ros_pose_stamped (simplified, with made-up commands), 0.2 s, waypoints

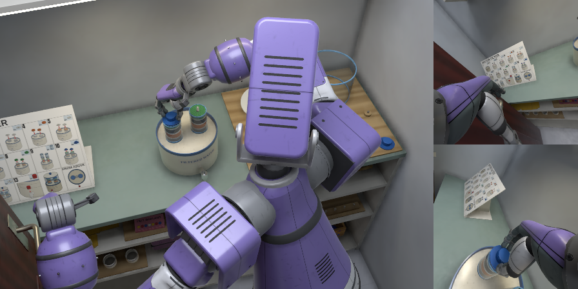R 548 -87 239, 0 -1 -100, 93 36 -1, 36, tips 15 22 125, 24 73 125, 6 73 126, -10 40 66. L 392 375 312, 0 0 -100, -100 0 0, 96, tips 15 12 123, 21 -106 124, 4 -106 125, -13 -107 122. Base. Camera -299 445 1307, 48 -40 -78, -67 -74 -3
right_pose: {position: {x: 0.5484, y: -0.0866, z: 0.2388}, orientation: {x: 0.567, y: 0.824, z: -0.005, w: 0.002}}
right_gripper: {position: 0.0363}
right_thumb: {thumb_x: 0.0149, thumb_y: 0.0218, thumb_z: 0.1248}
right_index: {index_x: 0.0239, index_y: 0.0731, index_z: 0.1254}
right_middle: {middle_x: 0.0065, middle_y: 0.0732, middle_z: 0.1255}
right_ring: {ring_x: -0.0098, ring_y: 0.0399, ring_z: 0.0656}
left_pose: {position: {x: 0.3920, y: 0.3754, z: 0.3121}, orientation: {x: -0.707, y: 0.707, z: 0.000, w: 0.000}}
left_gripper: {position: 0.0960}
left_thumb: {thumb_x: 0.0150, thumb_y: 0.0120, thumb_z: 0.1231}
left_index: {index_x: 0.0211, index_y: -0.1056, index_z: 0.1242}
left_middle: {middle_x: 0.0040, middle_y: -0.1062, middle_z: 0.1253}
left_ring: {ring_x: -0.0126, ring_y: -0.1069, ring_z: 0.1215}
base: {forward: 0.0000, left: 0.0000, turn_left: 0.000}

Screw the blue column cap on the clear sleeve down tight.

right_pose: {position: {x: 0.5503, y: -0.0864, z: 0.2394}, orientation: {x: 0.432, y: 0.902, z: 0.000, w: -0.001}}
right_gripper: {position: 0.0328}
right_thumb: {thumb_x: 0.0149, thumb_y: 0.0230, thumb_z: 0.1247}
right_index: {index_x: 0.0235, index_y: 0.0715, index_z: 0.1254}
right_middle: {middle_x: 0.0065, middle_y: 0.0711, middle_z: 0.1251}
right_ring: {ring_x: -0.0098, ring_y: 0.0400, ring_z: 0.0666}
left_pose: {position: {x: 0.3922, y: 0.3760, z: 0.3116}, orientation: {x: -0.707, y: 0.707, z: 0.000, w: 0.000}}
base: {forward: 0.0000, left: 0.0000, turn_left: 0.001}
